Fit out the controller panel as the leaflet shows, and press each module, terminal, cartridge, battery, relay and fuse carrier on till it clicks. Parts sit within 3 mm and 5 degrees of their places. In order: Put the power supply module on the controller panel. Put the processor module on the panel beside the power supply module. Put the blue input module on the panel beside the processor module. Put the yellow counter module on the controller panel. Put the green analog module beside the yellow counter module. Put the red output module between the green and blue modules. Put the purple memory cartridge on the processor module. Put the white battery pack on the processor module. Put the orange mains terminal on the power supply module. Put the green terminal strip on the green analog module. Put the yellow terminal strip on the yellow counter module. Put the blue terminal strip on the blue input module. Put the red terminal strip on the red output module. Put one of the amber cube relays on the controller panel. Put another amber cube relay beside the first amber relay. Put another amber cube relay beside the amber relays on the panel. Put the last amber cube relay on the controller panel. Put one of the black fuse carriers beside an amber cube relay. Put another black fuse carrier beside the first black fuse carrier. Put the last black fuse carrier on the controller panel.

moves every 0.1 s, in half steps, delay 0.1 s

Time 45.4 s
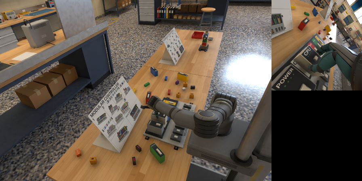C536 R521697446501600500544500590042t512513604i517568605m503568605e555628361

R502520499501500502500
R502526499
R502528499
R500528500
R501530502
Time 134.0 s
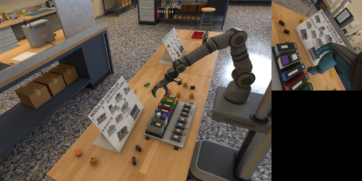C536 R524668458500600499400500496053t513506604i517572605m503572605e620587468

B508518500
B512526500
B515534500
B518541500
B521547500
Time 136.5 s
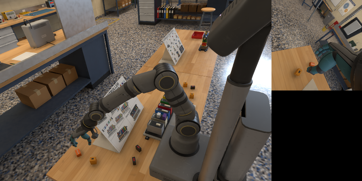C536 R421668373500600499400500496053t513506604i517572605m503572605e519587385

hold
hold
hold
hold
hold
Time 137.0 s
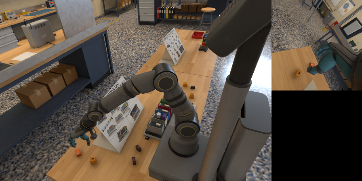C536 R421668373500600499400500496053t513506604i517572605m503572605e517587384

hold
R488518515500516500500
R473538527500532500500
R463554537500544500500
R457560542500550500500
R456562545501552502500
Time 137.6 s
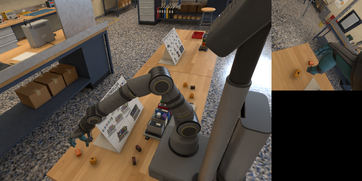C536 R416674377500600498401501514053t513506604i517572605m503572605e511590380

R454562546503554501500
R454564546503554501500
R454562546503554501500
R454562546503554501500
R456562545501554502500
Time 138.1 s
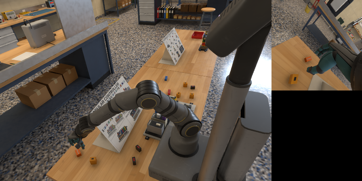C536 R407687386500600499412501548053t513506604i517572605m503572605e499600371

R456564545501554502500
R456564545501554502500
R456566545503554501500
R458566542503552501500
R466570535501546502500
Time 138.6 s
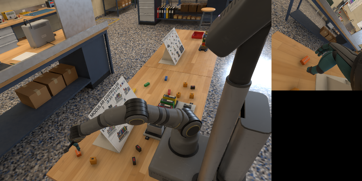C536 R398699394500600500435500576053t513506604i517572605m503572605e487617367

R475570526500536500500
R487554518500524500500
hold
hold
hold
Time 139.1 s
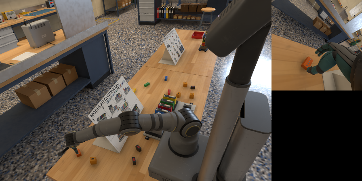C536 R395708397500600500448500586053t513506604i517572605m503572605e482629368

hold
hold
R501522502
R503544501498500501500
R503556501
R501552502t500505500i500496500m500497500
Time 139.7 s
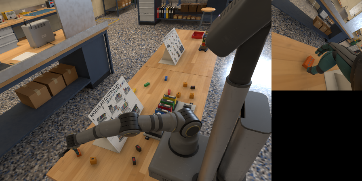C536 R395714397500600500449500586053t513506604i517572605m503572605e481633368

R501538502t500507501i500491501m500492501
R501524502i500494500m500489500
R500512500t500505500i500495500m500495500
Rt500504500i500495500m500496500
Ri500498500m501499500
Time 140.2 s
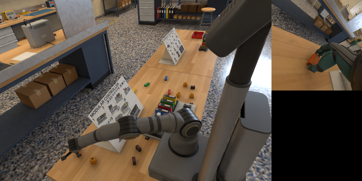C536 R395719397500600500449500586038t513513605i517564605m503564605e481636368

Rt500513498i500492499m501495499
Rt501523495i500486497m501492498
Rt502526493i500484496m500490497
Rt502527492i500482495m500488497
Rt502525493i499483496
Rt503526492
